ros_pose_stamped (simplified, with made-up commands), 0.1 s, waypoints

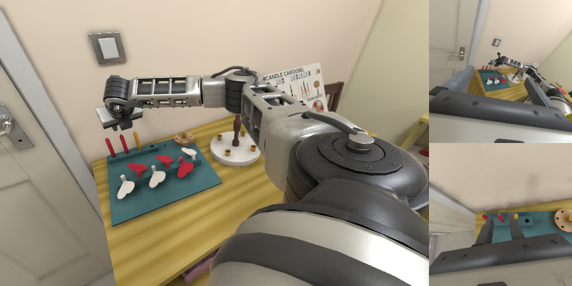R 634 -361 162, 64 -23 -73, -34 -94 1, 31. L 345 166 499, 45 -88 -17, -86 -48 20, 110. Base. Head -58 37. Camera 87 -73 486, 43 -68 -60, -84 -54 0
right_pose: {position: {x: 0.6344, y: -0.3611, z: 0.1615}, orientation: {x: 0.918, y: -0.159, z: 0.358, w: 0.066}}
right_gripper: {position: 0.0311}
left_pose: {position: {x: 0.3451, y: 0.1660, z: 0.4993}, orientation: {x: 0.691, y: -0.330, z: 0.512, w: 0.390}}
left_gripper: {position: 0.1100}
base: {forward: 0.0000, left: 0.0000, turn_left: 0.000}
head: {pan: -1.006, tilt: 0.639}

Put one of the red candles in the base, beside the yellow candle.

right_pose: {position: {x: 0.6394, y: -0.3594, z: 0.1508}, orientation: {x: 0.916, y: -0.164, z: 0.361, w: 0.064}}
left_pose: {position: {x: 0.3451, y: 0.1654, z: 0.4991}, orientation: {x: 0.690, y: -0.330, z: 0.512, w: 0.390}}
base: {forward: -0.0001, left: -0.0001, turn_left: 0.000}
head: {pan: -0.989, tilt: 0.635}
